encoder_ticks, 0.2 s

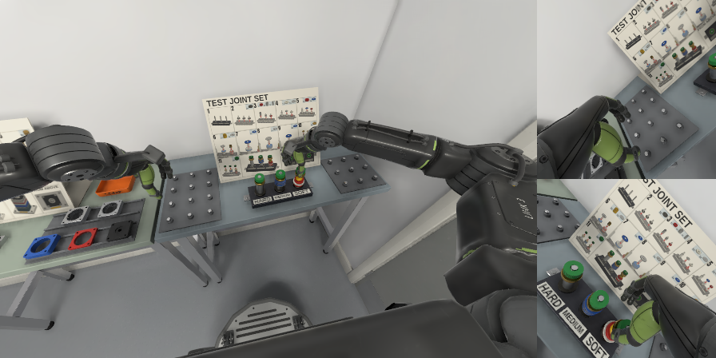R joints 81 51 -83 108 61 -63 41, 523 -172 901, -1 -1 -100, 94 34 -1, 50, tips 15 6 125, 24 71 125, 6 72 125, -10 43 56, -22 42 51. L joints 106 62 -100 128 65 -71 66, 448 210 970, 1 -1 -100, -100 8 -1, 53, tips 15 -13 124, 24 -81 126, 6 -81 125, -10 -40 66, -21 -39 59. Torso joints 365. Base. Head -10 48. Camera 98 -14 1332, 66 -12 -74, -17 -98 0
2966,2629,1105,3276,2742,1331,2520,50,15,6,125,24,71,125,6,72,125,-10,43,56,-22,42,51,3255,2756,914,3499,2789,1236,2799,53,15,-13,124,24,-81,126,6,-81,125,-10,-40,66,-21,-39,59,365,0,0,2048,1934,2595

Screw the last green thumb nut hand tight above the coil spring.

2967,2621,1109,3220,2782,1366,2429,35,18,22,124,24,71,125,6,72,125,-10,43,56,-21,41,51,3255,2755,914,3498,2789,1236,2800,53,15,-13,124,24,-81,126,6,-81,125,-10,-40,66,-21,-39,59,365,0,0,2048,1934,2595
